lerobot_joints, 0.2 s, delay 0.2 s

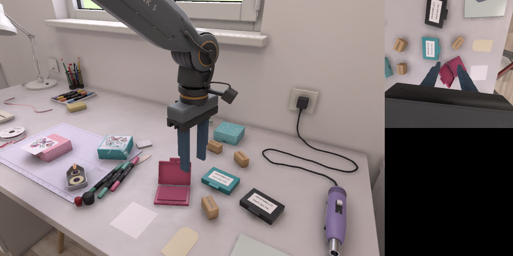R joints -22 18 109 0 53 78, 576 200 862, 0 0 -100, -82 -57 0, 54. Torso joints 483. Camera 435 -281 1230, 24 84 -48, 96 -27 1
{"j1.pos": -22.1, "j2.pos": 17.7, "j3.pos": 108.7, "j4.pos": 0.1, "j5.pos": 53.5, "j6.pos": 77.6, "grip.pos": 42, "t1.pos": 483.3}

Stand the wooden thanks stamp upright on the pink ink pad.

{"j1.pos": -17.7, "j2.pos": 18.2, "j3.pos": 109.8, "j4.pos": 0.2, "j5.pos": 51.9, "j6.pos": 90.2, "grip.pos": 42, "t1.pos": 483.3}
